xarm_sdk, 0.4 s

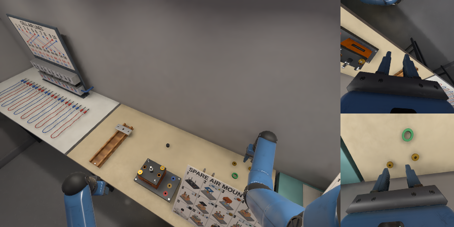R 461 -507 906, -4 1 -100, 55 83 -1, 45. L 360 274 1001, 18 -3 -98, 11 99 -1, 34. Base. Camera 109 -9 1765, 67 -7 -74, -11 -99 0
right.set_servo_cartesian([461.1, -507.4, 905.5, -179.2, -2.3, 146.4])
right.set_gripper_position(404)
left.set_servo_cartesian([360.4, 273.6, 1001.2, -179.5, 10.4, 173.6])
left.set_gripper_position(310)
base.move(0.0, 0.0, 0.0)

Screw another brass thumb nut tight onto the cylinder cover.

right.set_servo_cartesian([446.0, -533.0, 859.8, -179.9, -0.2, 144.7])
left.set_servo_cartesian([360.5, 273.6, 1001.1, -179.6, 10.4, 173.6])
base.move(0.0, -0.1, 0.0)
